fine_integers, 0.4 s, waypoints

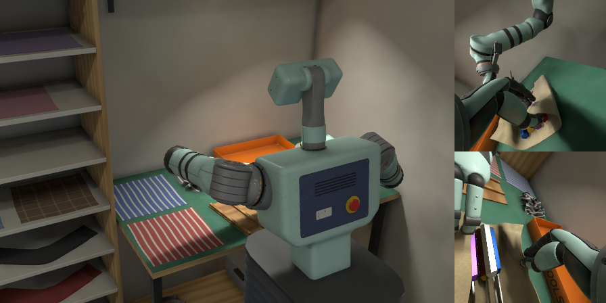R 503 -246 57, 3 2 -100, 78 63 4, 0, tips 13 33 105, 19 41 105, 4 37 105. L 404 -166 41, 3 -39 -92, -7 92 -39, 27, tips 13 -19 104, 17 -59 105, 3 -58 105. Base. Camera -899 811 1013, 78 -44 -44, -49 -87 2
50280,-24590,5734,13503,28181,537,0,1345,3253,10477,1871,4104,10517,430,3677,10454,40373,-16570,4064,-1232,30647,-6174,2735,1313,-1859,10443,1734,-5874,10523,349,-5834,10522,0,0,0

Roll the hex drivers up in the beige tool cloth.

50258,-24603,5743,13501,28184,537,0,1599,5976,9121,1487,2276,9538,410,2872,9954,40336,-16191,3879,-1238,30737,-5831,1396,1220,-2483,10448,1733,-5069,10527,350,-5028,10527,-1,-4,0
